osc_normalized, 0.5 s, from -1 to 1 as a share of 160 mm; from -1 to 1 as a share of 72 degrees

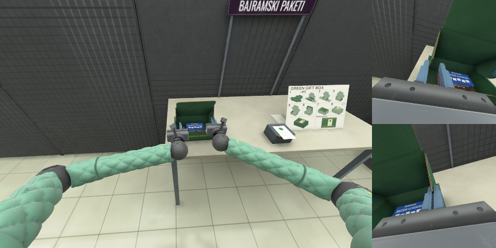R 818 -223 128, 100 -4 -7, -4 -100 -3, 2. L 773 -2 134, 100 1 -9, 1 -100 2, 25. Base. Camera 148 -9 642, 78 -6 -63, -7 -100 0

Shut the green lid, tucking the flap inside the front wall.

[0.000, 0.002, 0.001, 0.000, 0.000, 0.000, 1.00, -0.072, 0.232, 0.227, 0.100, 0.161, -0.303, 0.40, 0.000, 0.000, 0.000]
